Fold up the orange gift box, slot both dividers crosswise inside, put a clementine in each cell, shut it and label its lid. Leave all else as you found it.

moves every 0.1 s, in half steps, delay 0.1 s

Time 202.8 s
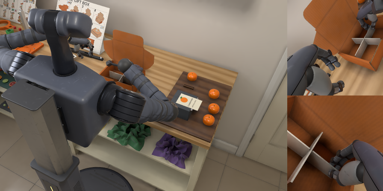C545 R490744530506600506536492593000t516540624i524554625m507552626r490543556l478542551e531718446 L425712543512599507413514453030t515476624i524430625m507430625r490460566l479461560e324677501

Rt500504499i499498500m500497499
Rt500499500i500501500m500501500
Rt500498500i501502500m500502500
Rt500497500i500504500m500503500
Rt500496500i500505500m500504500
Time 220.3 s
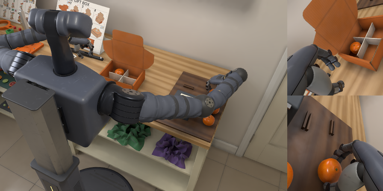C545 R602744506513598512431500573051t515511625i524579626m506577625r490540566l479539560e562690428 L426712543512599507413514453030t515476624i524430625m507430625r490460566l479461560e324677501

Rt500507500i499496500m500499500r500500499l500500499
Rt501512499i499494499m500497499r500500497l501500497
Rt501513499i499494499m500495499
Rt501512499i500493499m500494499r500500497l501500497
Rt501512499i500492499m500494499r500500497
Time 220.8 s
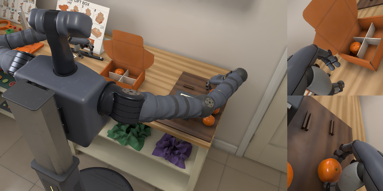C545 R602744506513598512431500573049t515513625i523577625m506576625r490540563l479539557e562690428 L426712543512599507413514453030t515476624i524430625m507430625r490460566l479461560e324677501

Rl500500498
Rr500500497l500500498
R498496500
R498472498r500501497l500501498
R495444497e515478478
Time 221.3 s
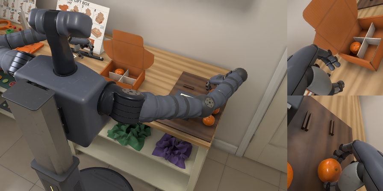C545 R601744506513598512431500573048t515513625i524576625m506575625r490540560l479539554e562690428 L426712543512599507413514453030t515476624i524430625m507430625r490460566l479461560e324677501

R489420495
R477412495r500501498l500501498
R446432503
R413460510498502502500
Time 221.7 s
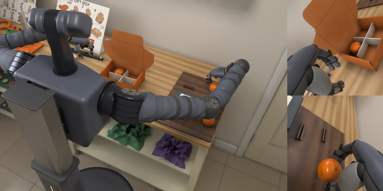C545 R599729506513598512431500573048t515513625i524576625m506575625r490541557l478541552e566685422 L426712543512599507413514453030t515476624i524430625m507430625r490460566l479461560e324676501

R397480512t500512498r499502499
R393488513498500502500
R393492513498500502500e502506482
R393492515
